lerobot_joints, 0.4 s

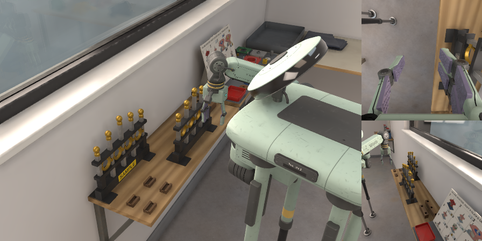R joints 94 110 -45 125 -45 110 -57, 467 -102 271, 1 -1 -100, 97 26 1, 60. Torso joints 583. Base. Camera -304 933 1096, 57 -62 -55, -74 -68 0
{"j1.pos": 94.1, "j2.pos": 110.1, "j3.pos": -44.7, "j4.pos": 125.5, "j5.pos": -45.4, "j6.pos": 110.0, "j7.pos": -56.8, "grip.pos": 50, "t1.pos": 583.4, "forward.pos": 0.0, "left.pos": 0.0, "turn_left.pos": 0.0}

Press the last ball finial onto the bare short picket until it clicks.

{"done": true}
